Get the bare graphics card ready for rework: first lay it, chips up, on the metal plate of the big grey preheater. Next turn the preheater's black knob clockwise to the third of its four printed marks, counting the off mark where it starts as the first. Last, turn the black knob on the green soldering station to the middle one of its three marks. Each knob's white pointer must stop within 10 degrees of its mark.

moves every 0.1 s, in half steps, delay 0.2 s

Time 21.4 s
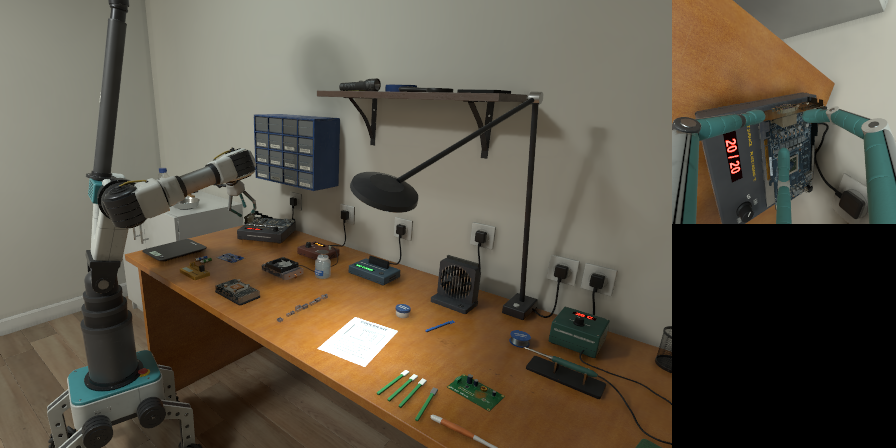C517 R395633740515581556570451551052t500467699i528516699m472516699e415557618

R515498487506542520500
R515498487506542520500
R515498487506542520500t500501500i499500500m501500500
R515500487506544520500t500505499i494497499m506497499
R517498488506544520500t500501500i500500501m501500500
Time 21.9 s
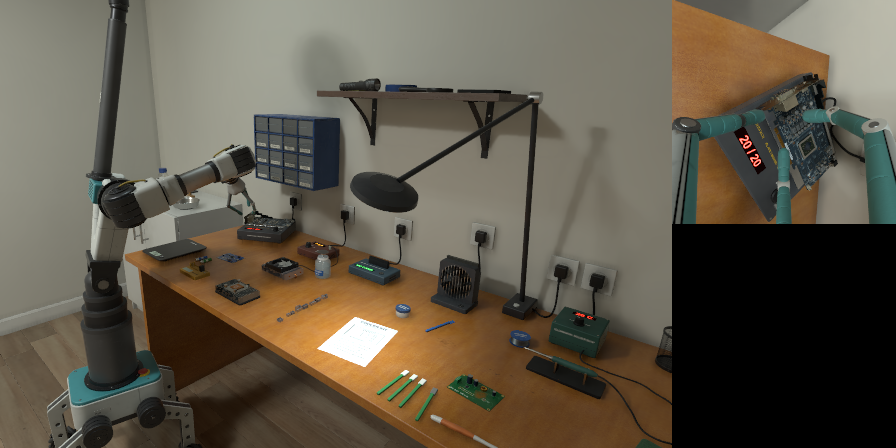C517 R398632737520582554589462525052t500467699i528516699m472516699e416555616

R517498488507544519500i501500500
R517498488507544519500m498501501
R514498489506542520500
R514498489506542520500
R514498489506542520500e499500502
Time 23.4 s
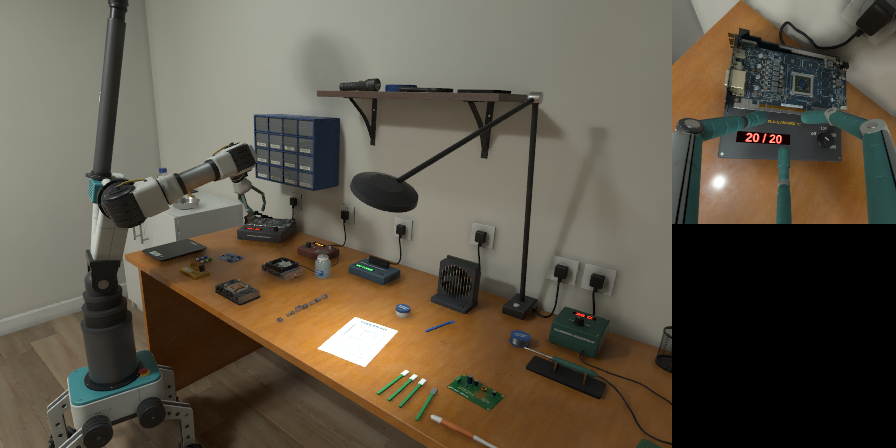C517 R410633729529586542579504438047t500470700i526515699m474515699e416553615

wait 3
R497498501
R496498503
hold
R496500503
hold
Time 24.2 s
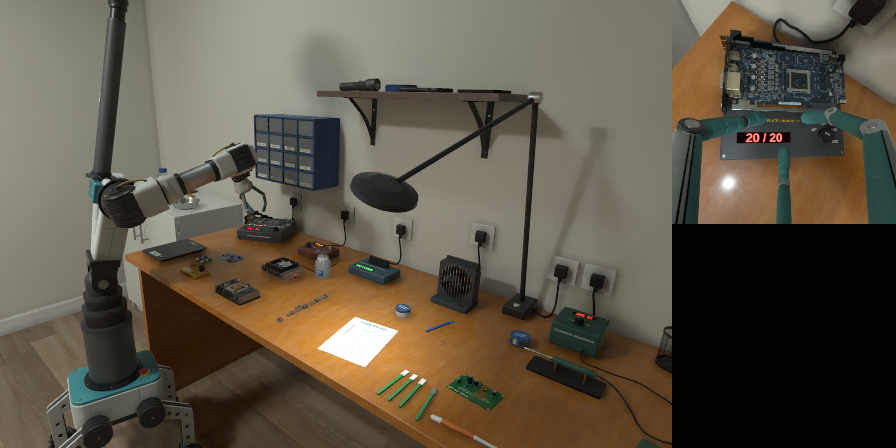C517 R411633729528587542577505437047t500470700i526515699m474515699e416553615

hold
R504498497502514505500
R510498493503528512500t500501499
R514498489505540518500i499499501m501500500
R517498488507542519500
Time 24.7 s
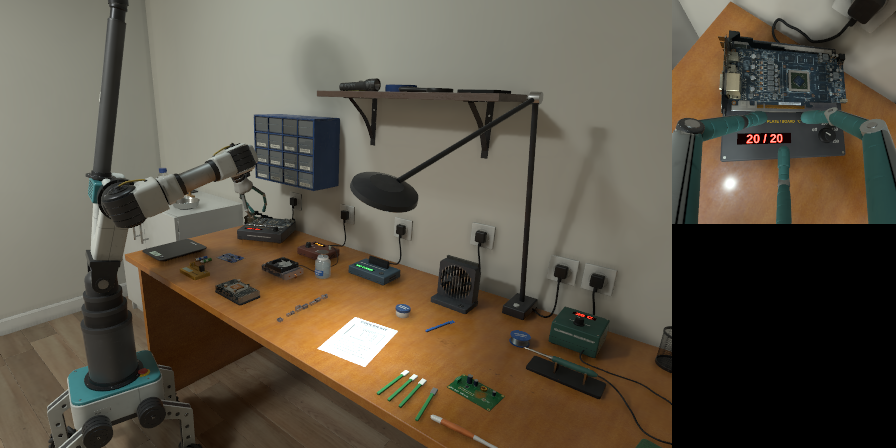C517 R411633728528587540573508432047t500471700i526515699m474515699e416554615

R517496488507544519500t500499500
R517496488506544520500i499499500
R516496490506544520500t500500501
R517498488506542520500
R517498488506542520500
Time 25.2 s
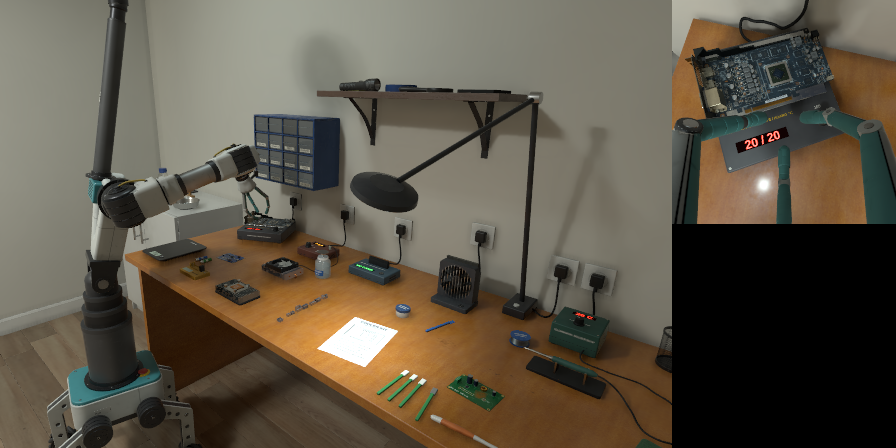C517 R415633726527589536547520414045t500470699i525514700m475515699e417555614

R517498488506542520500t500501500i499500500
R519498489507544519500m501499500
R517498488507544519500
R517498488507544519500
R517498488506542520500t500501500i499499500
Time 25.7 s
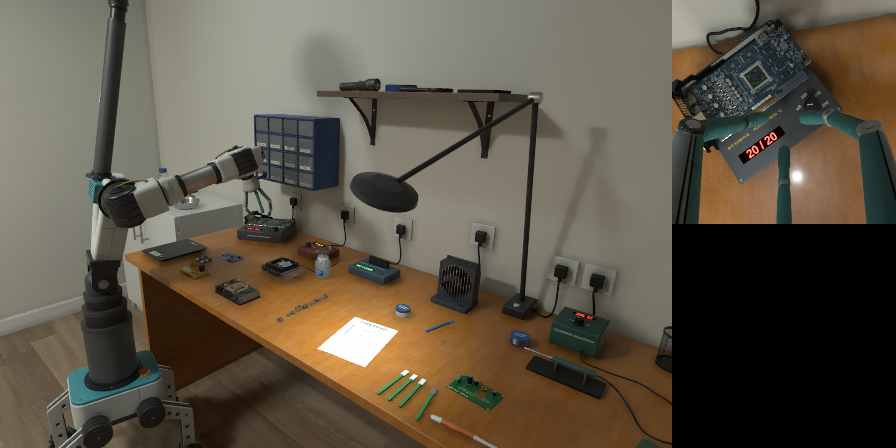C517 R419633723525592532515529405043t500472700i524514700m476514699e419556613

R519498489506542520500i500499500m501500500
R519498489506542520500
R518498486506544520500
R518498486506544520500t500501500i499500500m501499500
R518498486506542520500e509506491
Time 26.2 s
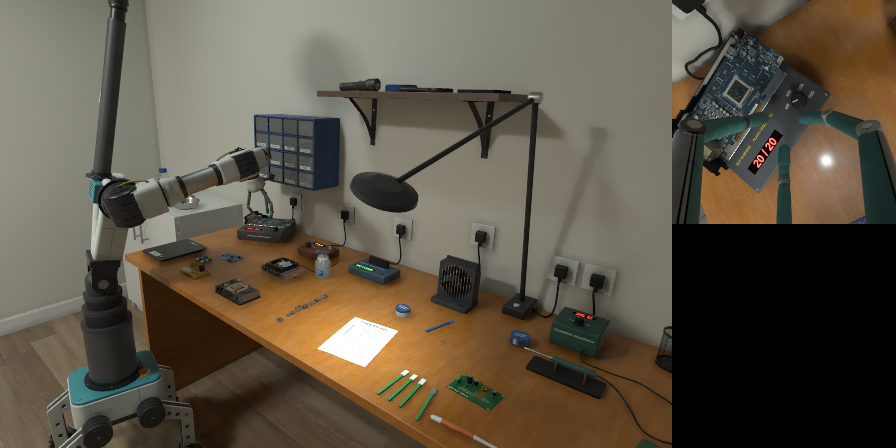C517 R423633720520594529481533407042t500472700i524513700m476514699e421558611

R519500489507540519500
R517502492506538516500
R517508497504534515500
R519520507502524510500
R521532516501514507500
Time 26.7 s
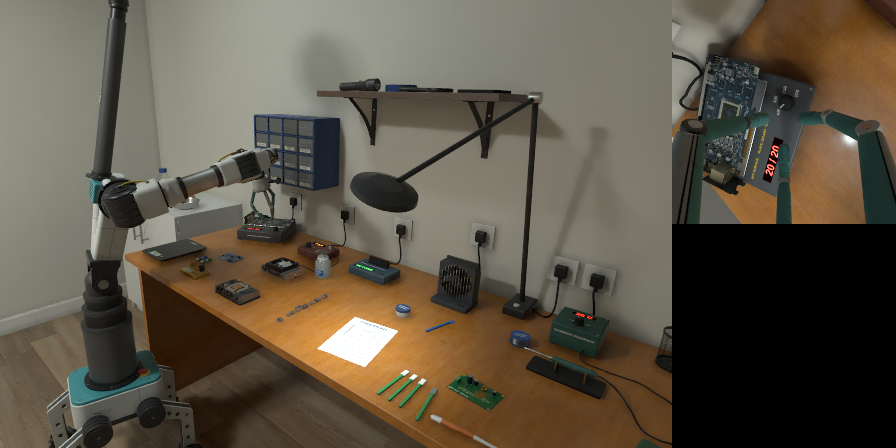C517 R427634718516595528451532419040t500473700i523513700m477513699e422559609

R519534520
R514528518
R507516510
R502506505
hold
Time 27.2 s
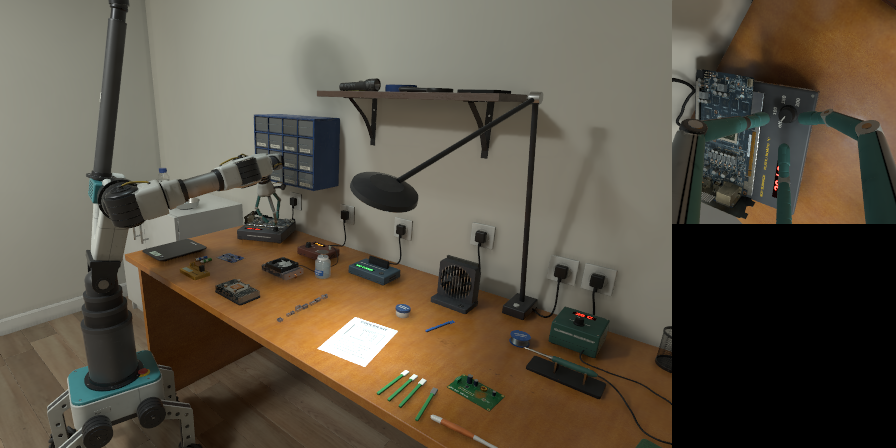C517 R431640721514595527445530422040t500473700i523513700m477513699e422564612

hold
hold
R500504500
R504512502501500498500
R507522503
R506530505
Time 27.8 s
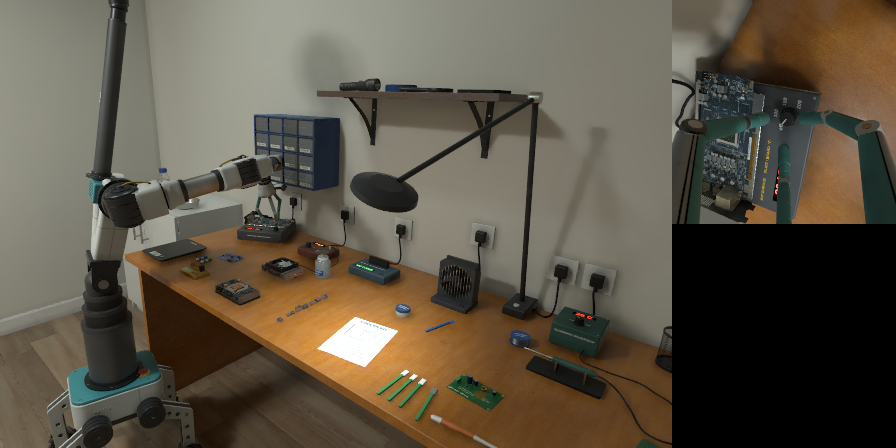C517 R431641721514595527445530422040t500473700i523513700m477513699e422564612

R505530504
R501528503
R499520502
R497514501
R497508501
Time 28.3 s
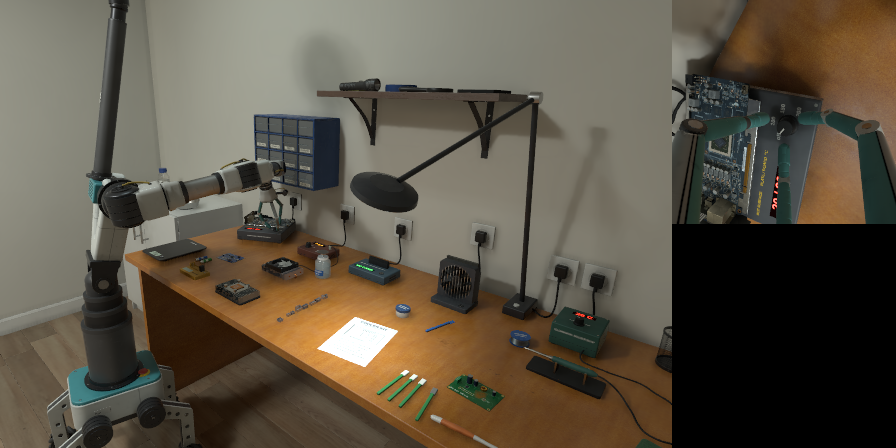C517 R433647722515595527445531422040t500473700i523513700m477513699e422568613

hold
hold
Rt500503500i497498500m502499500
Rt500506500i495497500m504498500
Rm504498500
Rt500506500i495498500m504498500
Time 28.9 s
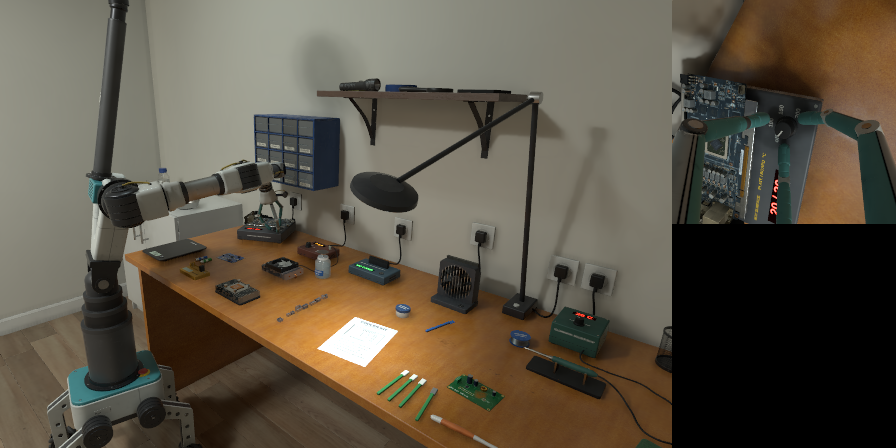C517 R433648722515595527445531422036t500475700i521512700m478513699e422569613

Rt500506500i495498500m504498500
Rt500506500i495498500m504498500
Rt500506500i495497500m504498500
Rt500500499i500500499m504498500
Rt500500499i500500499m504497500
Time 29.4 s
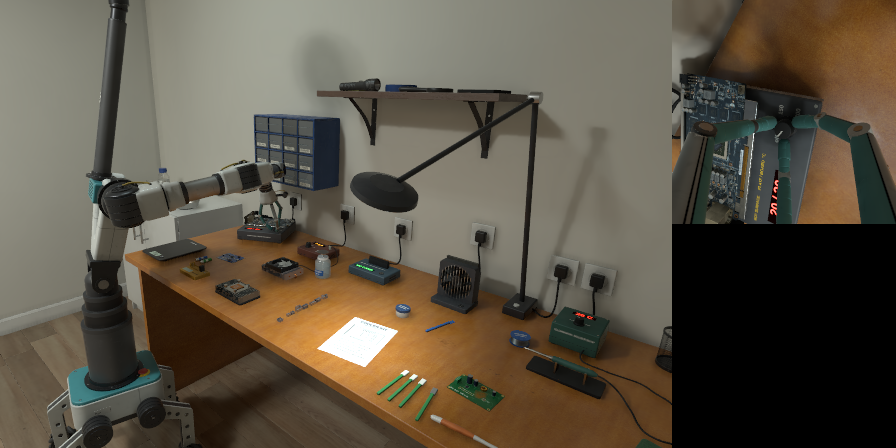C517 R433649722515595527445531422021t500484700i515509700m485509699e422569613

Rt500509498i491494497m506496498
Rt500518494i479488492m516491493
Rt500524491i472483488m524486489
hold
Rt500522492
hold
R496498498500506500500i474483488
R496498500502516501500
R496498500503528504500t500525490i471482486m527485487
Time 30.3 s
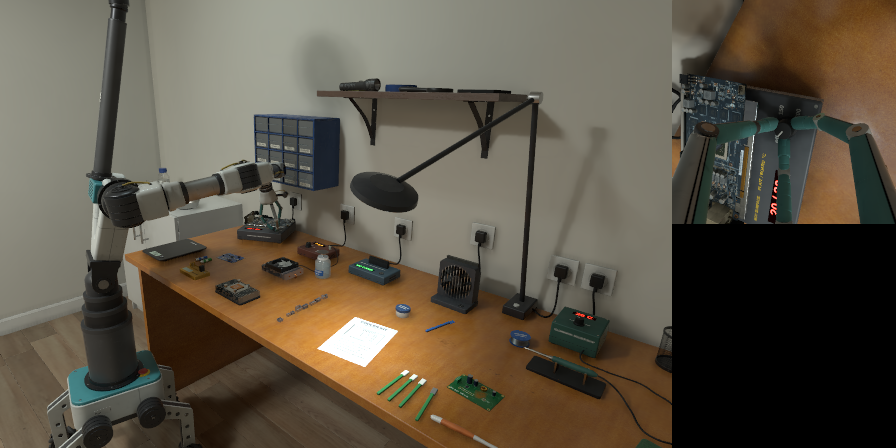C517 R433649722515595527445531422017t500486699i513508699m487507699e422568614

R496498500505538504500t500527489i467480484m530483485
R496498500506544507500t500530487i463479481m533481482
R496498500507546508500m532480483
R496498498507548508500i462481481m530480483
R496498498507548508500
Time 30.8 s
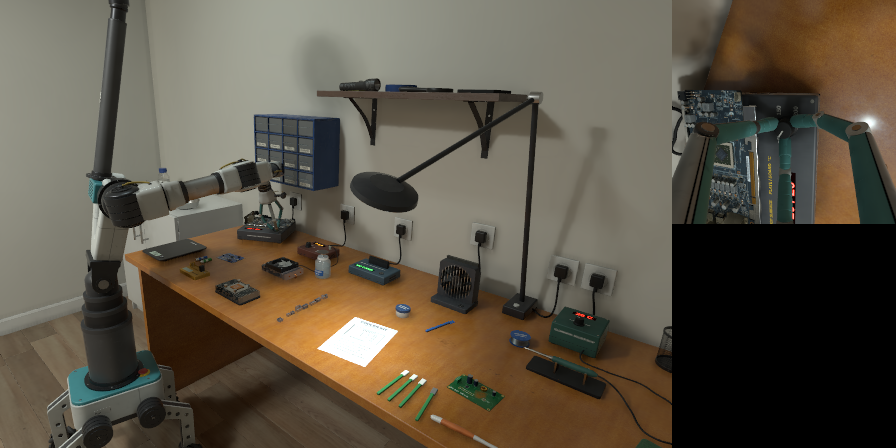C517 R433649722518595525429530437016t500486699i515506699m489508698e420567615

R496498500507548508500
R496498500508548506500
R495498502508548506500i464480482m533481482
R495498502508548506500
R495498502508546506500
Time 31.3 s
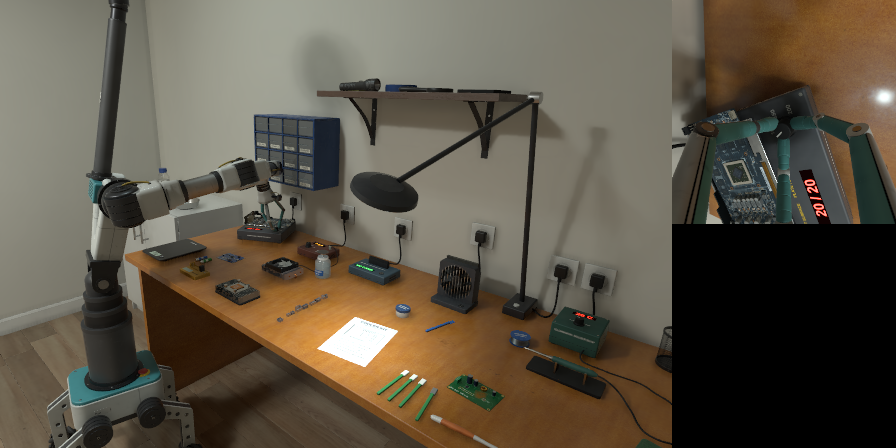C517 R433649722521595522410528466016t500486699i513508699m487507699e418566617

R495498502508546506500
R495498502509546504500
R495498502511548505500i465479483m534481482
R496498503511548505500
R496498503511548505500i466478483m536482481
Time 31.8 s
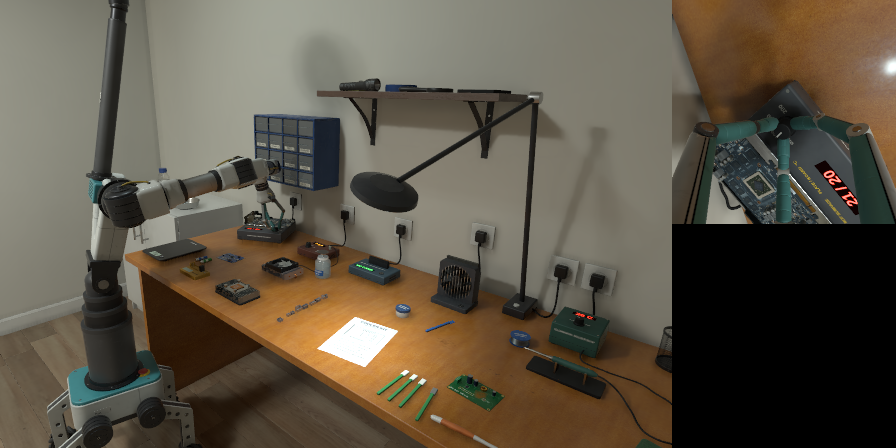C517 R433648722524595519403525499016t500486699i512509699m486506699e416565620

R496498503509548504500
R495500502509548504500
R495500502510546502500i464480483m533480481
R495500502510546502500
R496500503510546502500
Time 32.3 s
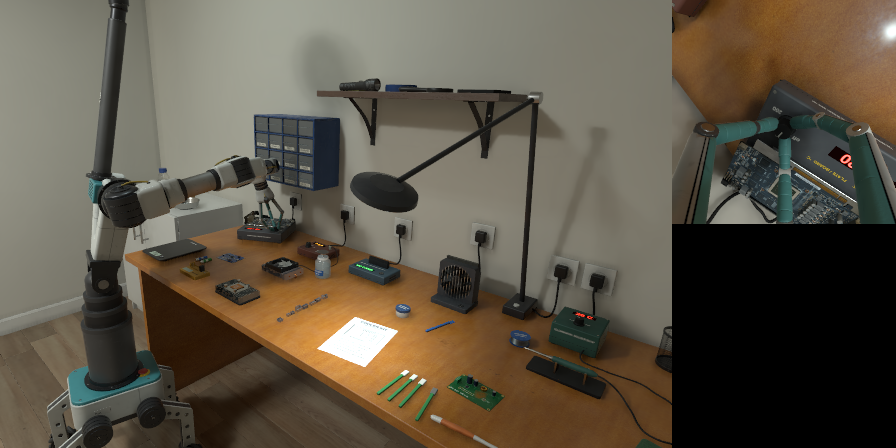C517 R433648722526595515408520534016t500486699i513507699m488508699e414565622

R496500503510548502500
R496500503510548502500
R496500503511548501500m534479481
R496500503511546501500
R496500503511546501500e486498511
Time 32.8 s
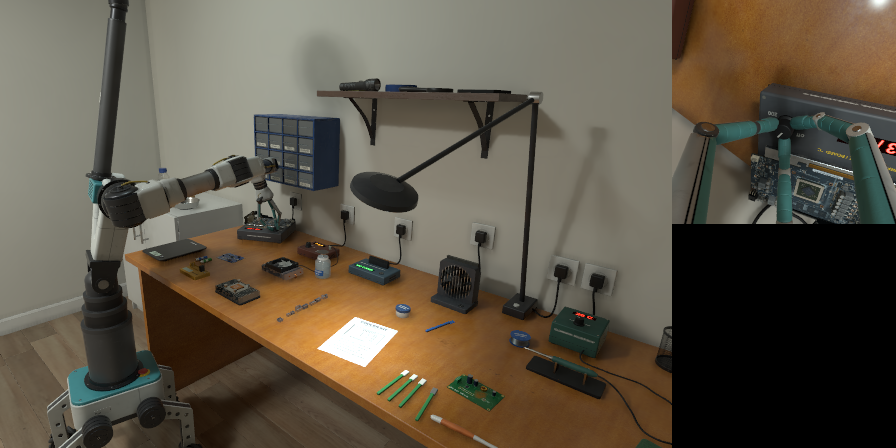C517 R433648722528595511424515563016t500487699i513507699m488508699e411566625

R496500503511540501500i466479483m536479479
R497500505509530500500
R498500504505518498500t500528489i468477484m538480478
hold
hold
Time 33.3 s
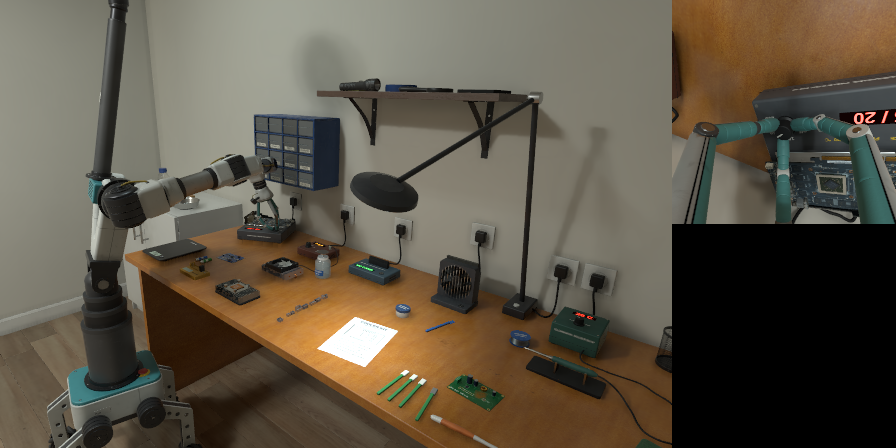C517 R433648722529595509445509583016t500487698i512509698m486507700e409565627

hold
hold
R497498501500500500500
hold
Rt500527489m538480478
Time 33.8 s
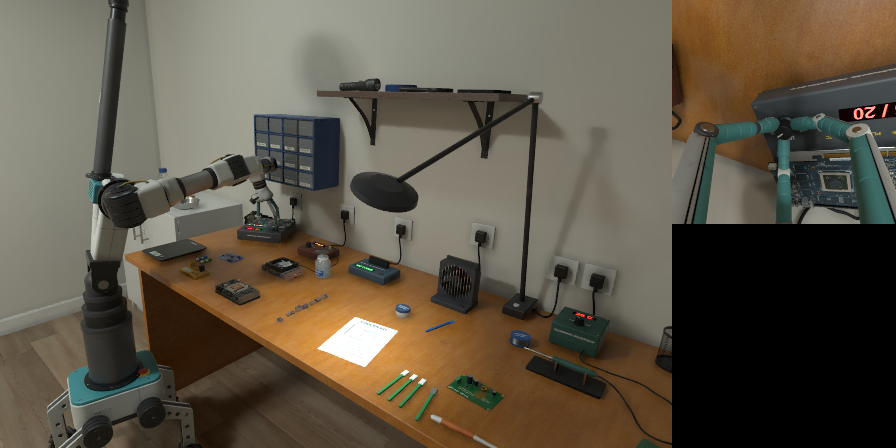C517 R433648722529595508447509585016t500487699i512508699m486508700e409565628

hold
R496498498500500500500
hold
hold
R496498500
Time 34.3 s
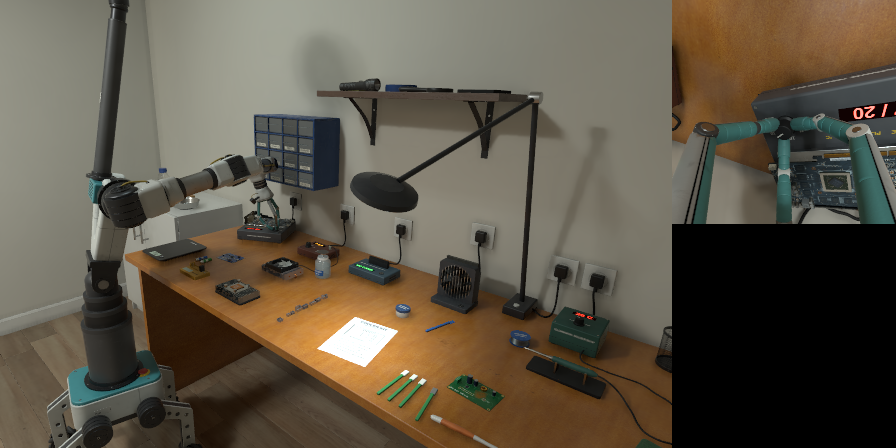C517 R433648722528596508448509585016t500488698i512509699m486508700e408565628

Rt500519493i477484490m528485486
Rt500506498i493495498m509496497
Rt500499500i501500500m499500500
Rt500499500i501501500m499501500
Rt500499500i502501500m499501500
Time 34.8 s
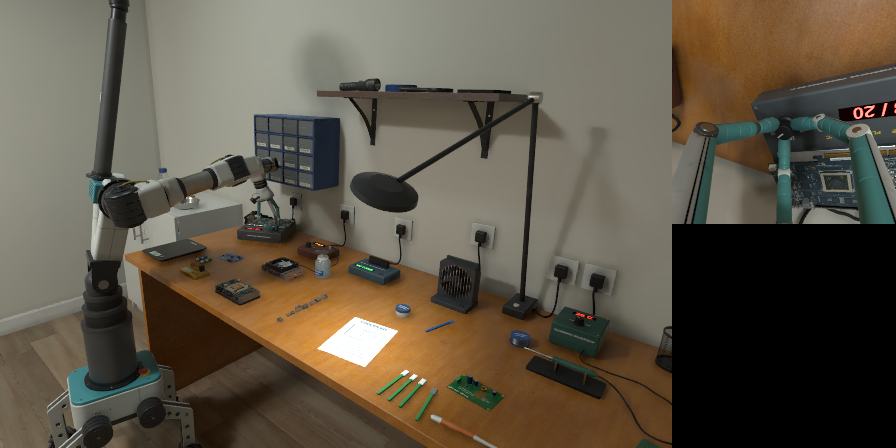C517 R433648722528596507448509585017t500487699i512509699m486509700e408565628

Rt500499499i502501500m499501499
Rt500495500i505502500m497502499
Rt500494500
Rt500495501
Rt500498501
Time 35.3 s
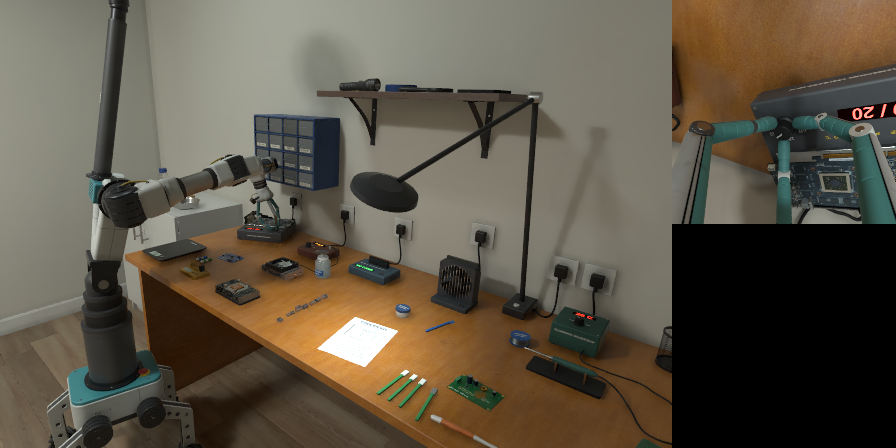C517 R432648722528596508448509585027t500481699i516511699m482511700e409565628

R498494499501500498500t500498501i503501501m498501500
R497484501502498496500t500498500
R495472502t500497500i504501500m497501500
R489454495502498496500t500497500i503501500m498501500
R478442481
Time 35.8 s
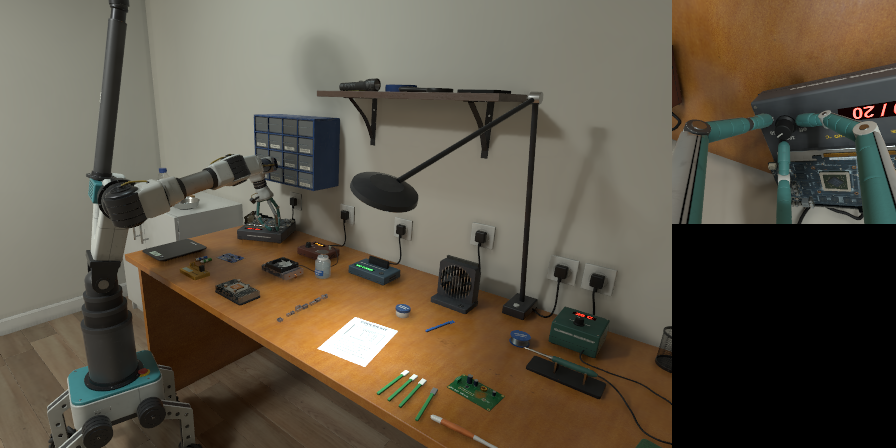C517 R433647722529595508447509585035t500476699i520512700m479512700e409564627

R462432458
R450428437501498498500
R456428415500488496500
R470434404499478493500
R494448404499468488500
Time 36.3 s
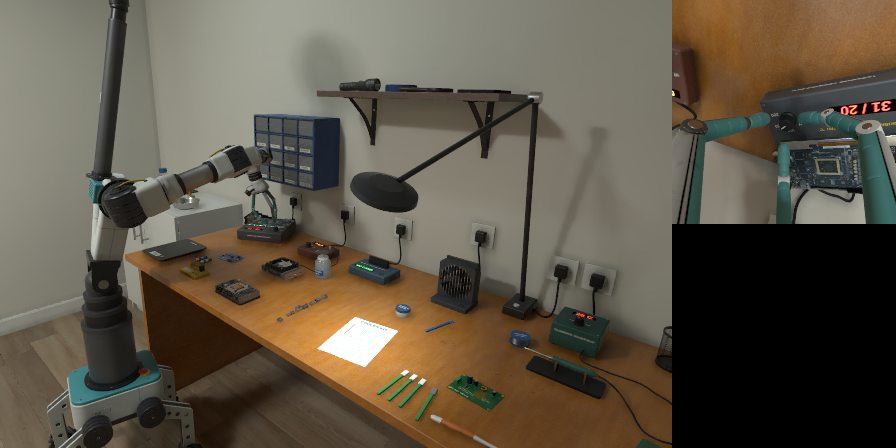C517 R427635715531595510446509584039t500474700i523513700m477513700e413551618

R514460409498464486500
R527470413499460484500
R533472416499458484500
R535472417499458484500
R534472419499458484500e531480391
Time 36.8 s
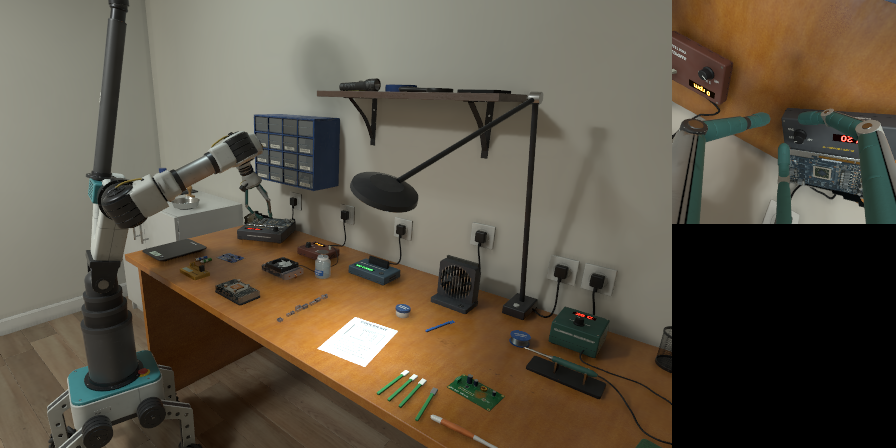C517 R428625697536591518429514569039t500474700i523513700m477513700e423541596

R534472419498458481500
R534472419498458481500
R534474419500458482500
R534474419499458484500
R531476424498462486500
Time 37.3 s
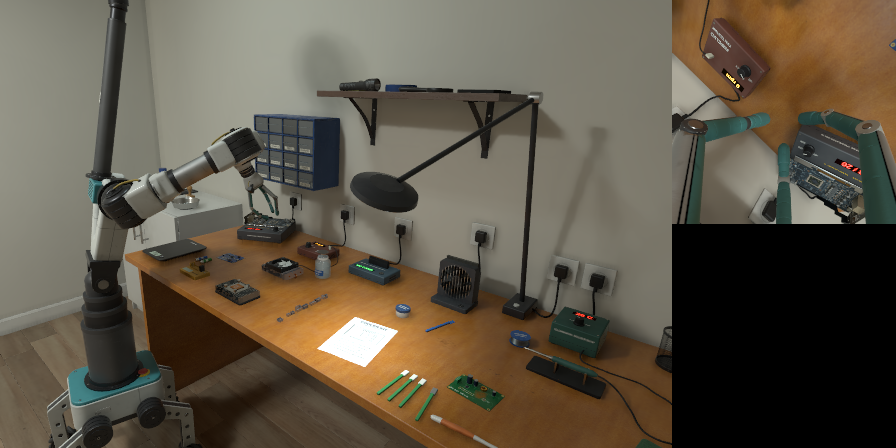C517 R436620680540587530414525545039t500474700i523513700m477513700e429538572

R527476433500466487500
R522480444499472488500
R519484454501476489500
R514488465500482491500e499512440
R510490474499486493500
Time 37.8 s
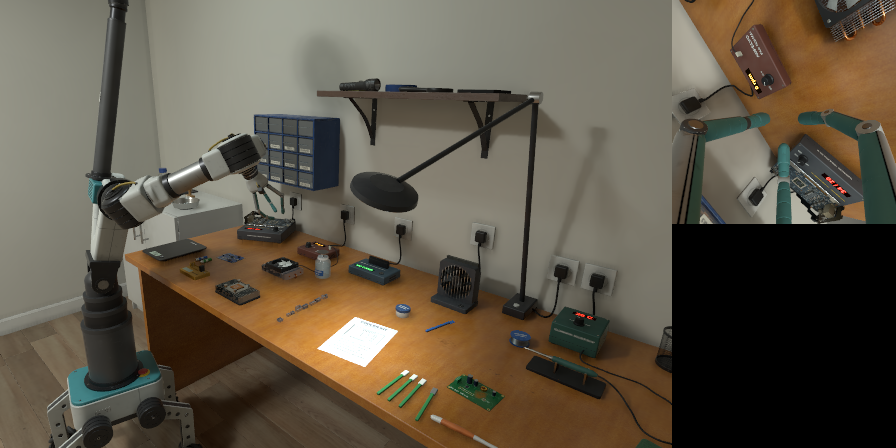C517 R443615666540583540408534522039t500474700i523513700m477513700e431541550

R504492486499492497500
hold
hold
hold
hold
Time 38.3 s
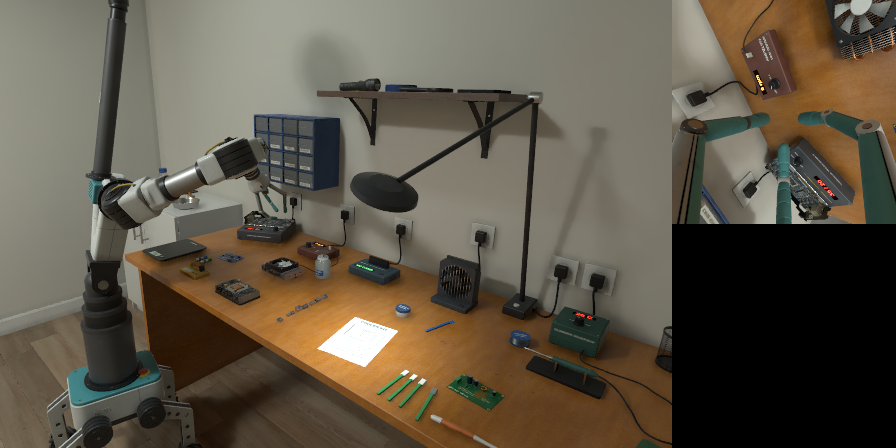C517 R445614662539581543408537514039t500474700i523513700m477513700e431542544

hold
R496498498
hold
hold
hold
hold
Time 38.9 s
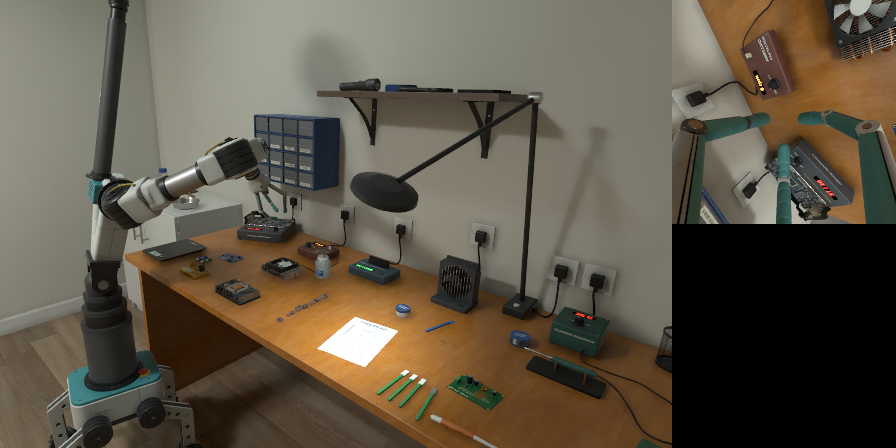C517 R445614662539581543408536514039t500474700i523513700m477513700e431542544

B499499500
B498495501
B497490501
R499498497 B495485501
B493480502
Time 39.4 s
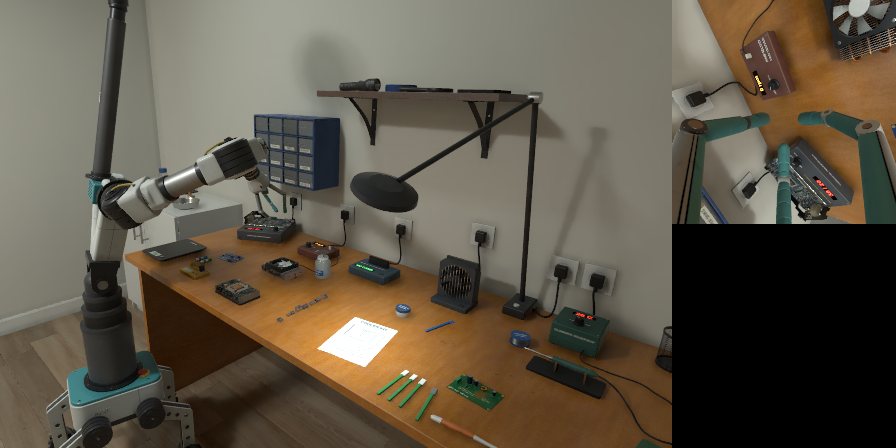C517 R445614661539581543408537514039t500474700i523513700m477513700e431542542

B491476503
B489471503
B488467503
B486463504
B485459505
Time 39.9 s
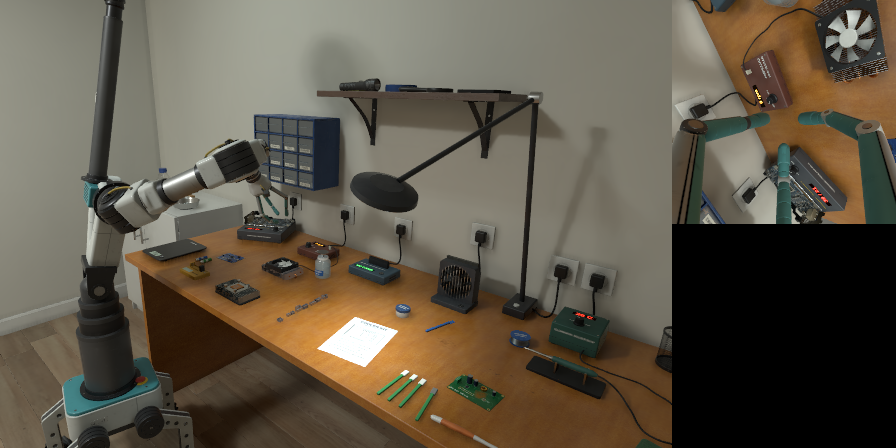C517 R448614648539581543408537513039t500474700i523513700m477513700e435542529

B483455505
B482451505
B481447505
B480444506
B479441506
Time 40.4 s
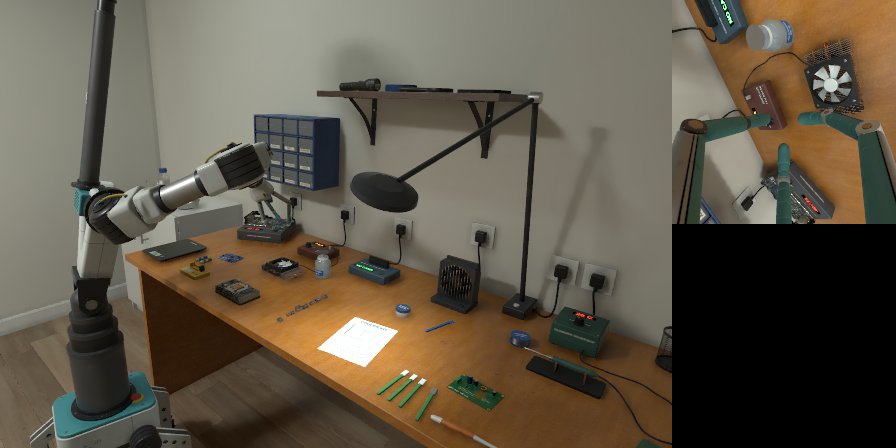C517 R454614625538581544408537512039t500474700i523513700m477513700e443542506

B478439506
B477436507
B476434507
B475432507
B475431507
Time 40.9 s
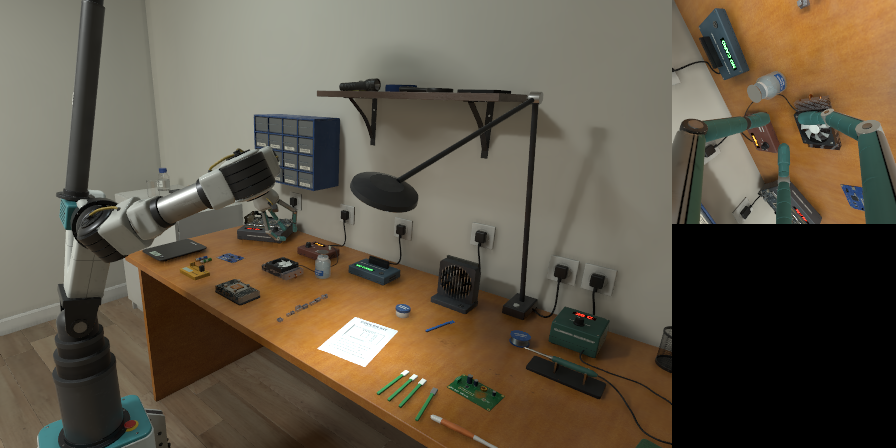C517 R462614595537581545407537509039t500474700i523513700m477513700e454542476

B474429508
B474428508
B474428508
B474428507
B474428507
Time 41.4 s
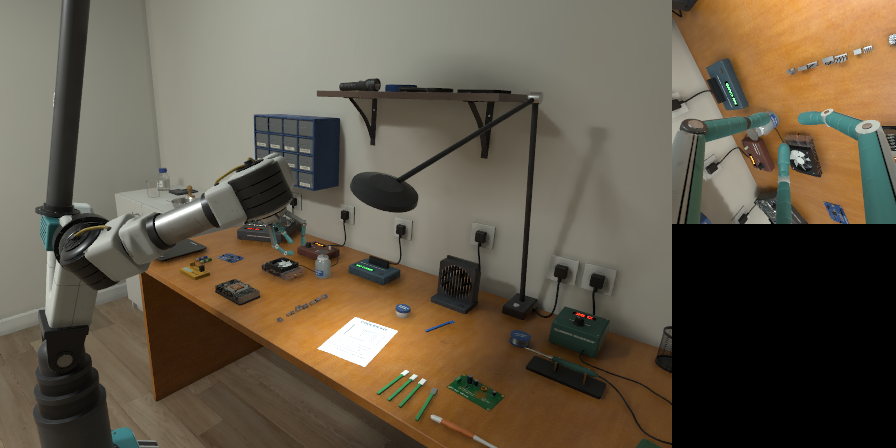C517 R472614561535581546407536507039t500474700i523513700m477513700e468542442

B474429507
B475430508
B475431507
B475432507
B476434507
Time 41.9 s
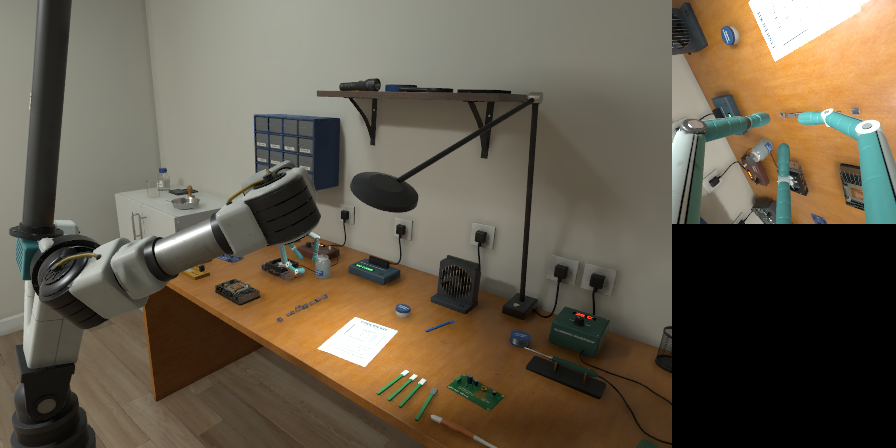C517 R484614527534581547407536504039t500474700i523513700m477513700e482542408

B477436507
B478438506
B479441506
B480444506
B481447506
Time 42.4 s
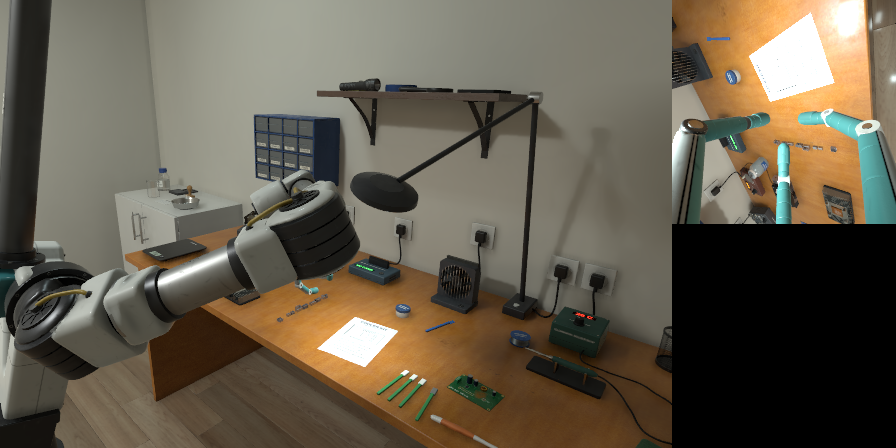C517 R495614496533581548407536502039t500474700i523513700m477513700e496542378

B482451505
B483455505
B484459504
B486462504
B488466503
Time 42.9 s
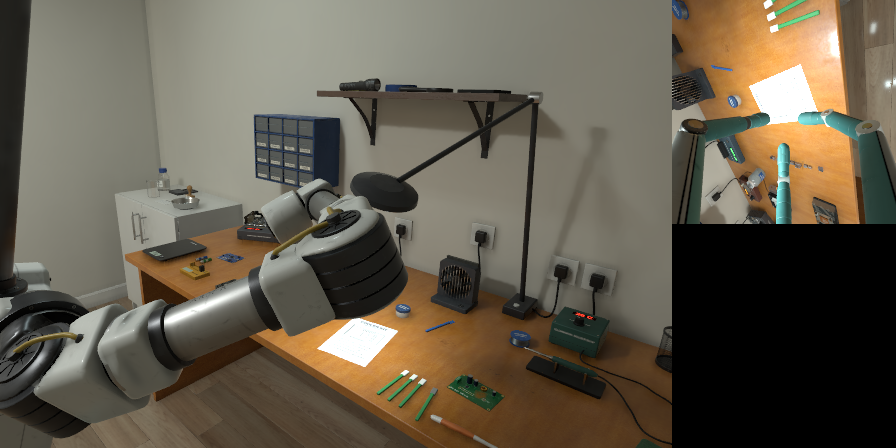C517 R503614474532581549407536500039t500474700i523513700m477513700e507542356

B490471503
B491476503
B493481502
B495486501
B497490501
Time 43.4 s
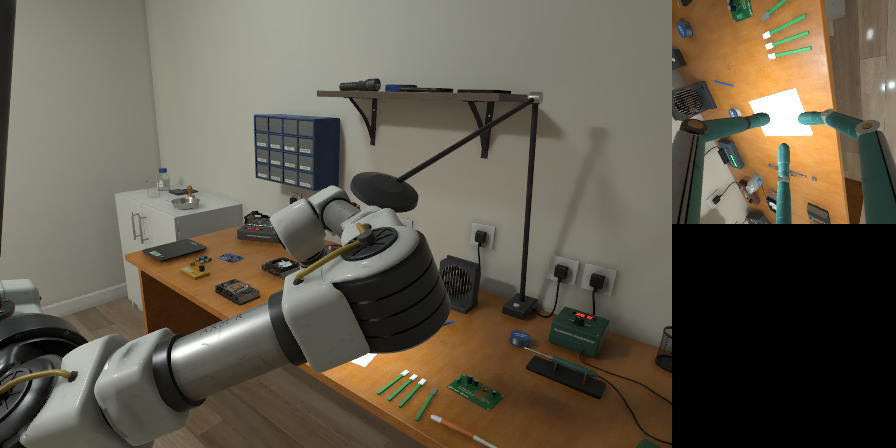C517 R508614461531581549407536499039t500474700i523513700m477513700e513542343

B498495501
B500497501
B505495500
B511490501
B517484502
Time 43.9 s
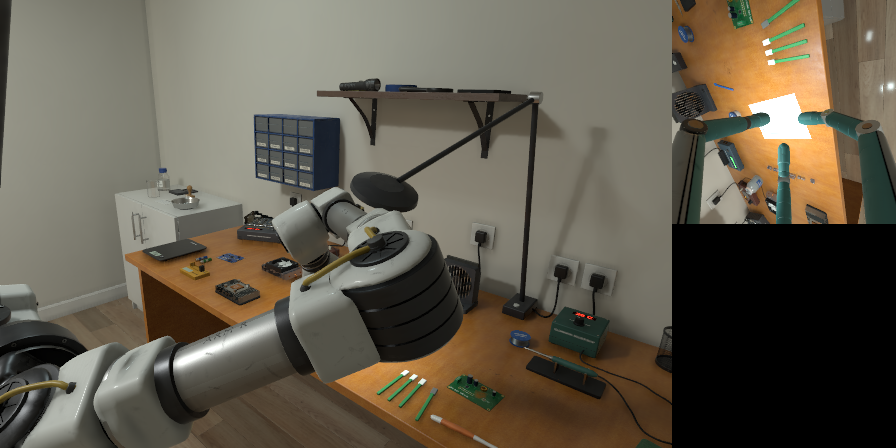C517 R509613459532581549407537499039t500474700i523513700m477513700e515541341

B522479502
B527474503
B531470503
B535467504
B539464504
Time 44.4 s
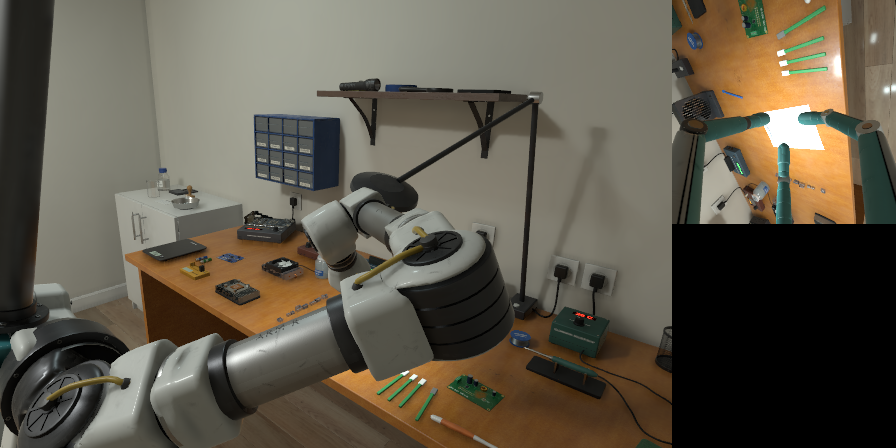C517 R526614460531581549407537498039t500474700i523513700m477513700e533542341

B543460505
B547457505
B549454505
B551452505
B553451506
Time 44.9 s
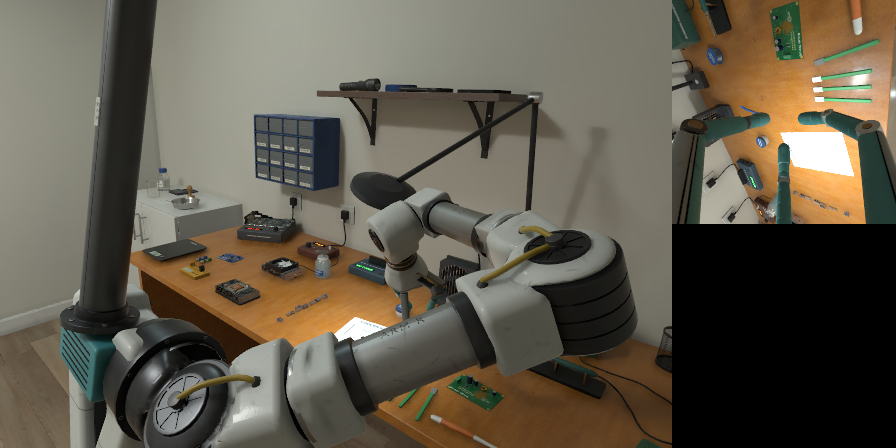C517 R556614463530581550407536497039t500474700i523513700m477513700e565542344

B554450506
B554450505
B553450505
B553450506
B551451506
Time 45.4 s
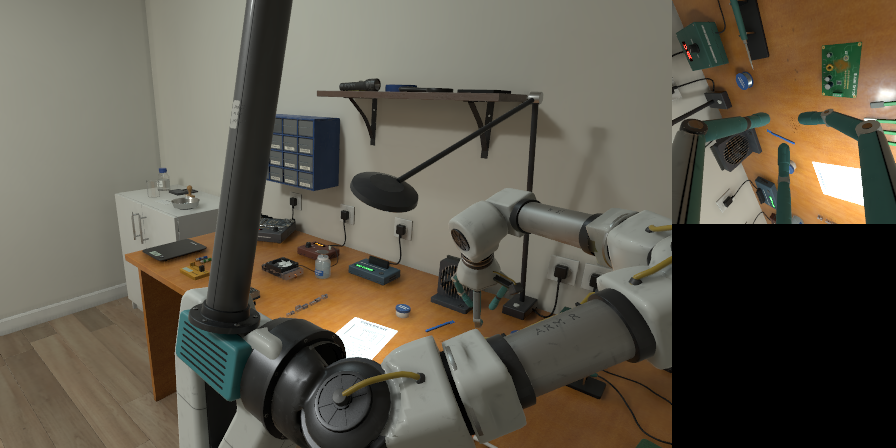C517 R593614468529581550407536495039t500474700i523513700m477513700e604542349

B550453505
B547456505
B544459505
B541462504
B537465503
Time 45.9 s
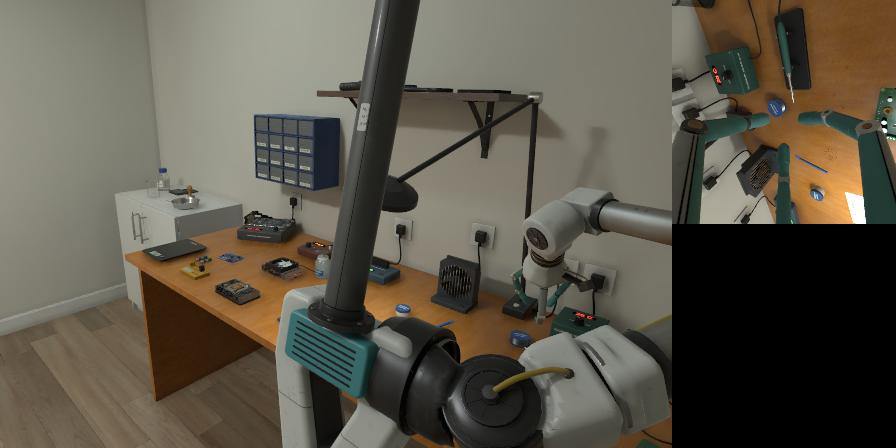C517 R627614473528581551407536493039t500474700i523513700m477513700e640542355

B533469503
B528474503
B523478503
B518483502
B513488501
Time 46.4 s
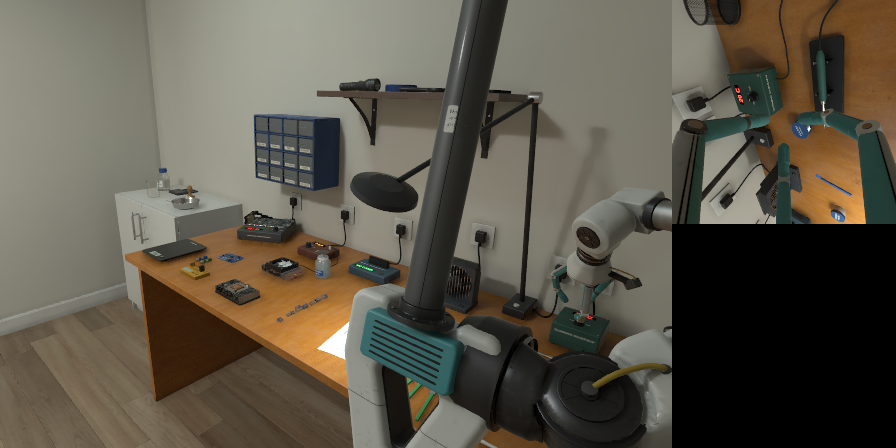C517 R648614476527581551407536492039t500474700i523513700m477513700e662542359

B507493501
hold
hold
hold
hold
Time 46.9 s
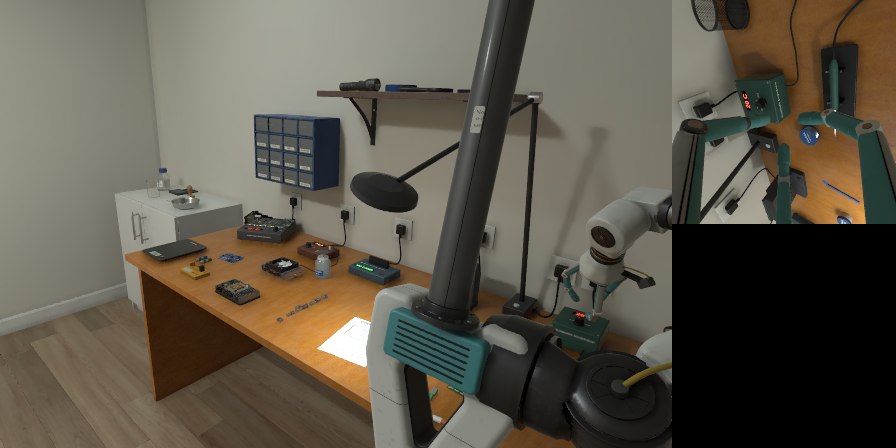C517 R652614477527581551407537491039t500474700i523513700m477513700e667541360

hold
hold
hold
hold
R506504511497500501500
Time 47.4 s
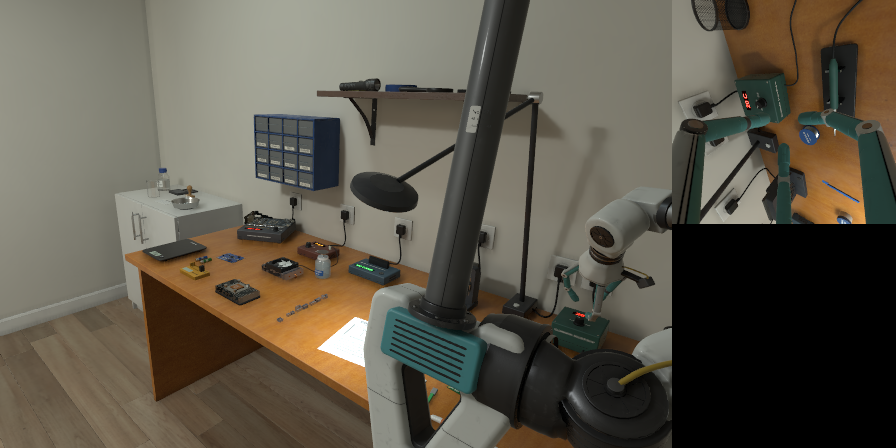C517 R653614477527581551407536492039t500474700i523513700m477513700e668542359

R514510526494500504500
R524518547489500506500
R532524564485500508500
R542532579481498511500
R552536593479498512500
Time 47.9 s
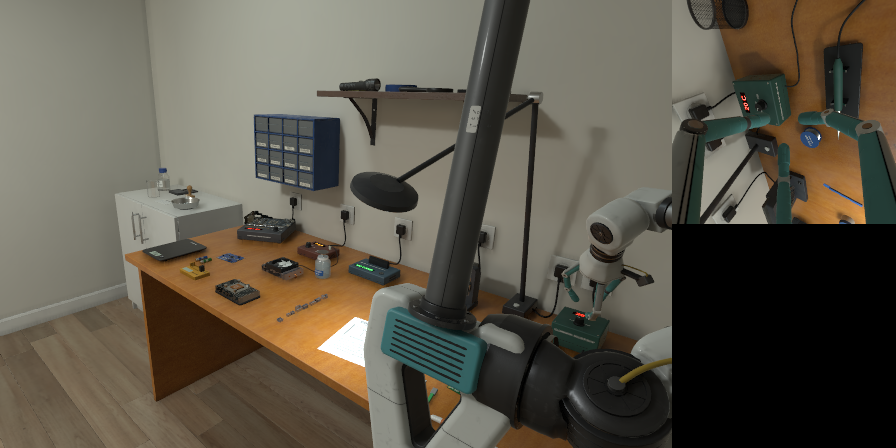C517 R656617483525585547406533490039t500474700i523513700m477513700e667544366

R555540599476498513500
R554542601476498513500e474548621
R548540591481498511500e469546618
R544538580485500508500
R535536563
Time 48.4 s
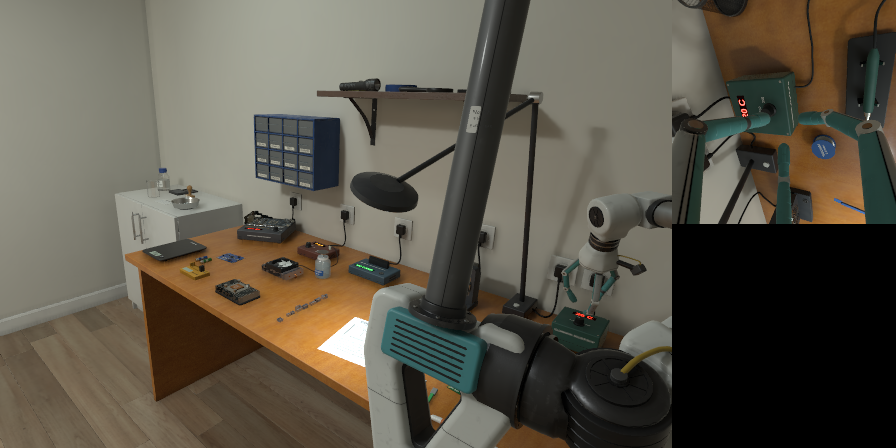C517 R667626502515594532404521483039t500474700i523513700m477513700e663552390

R526534548
R518528533500500500500
R513520524
hold
hold
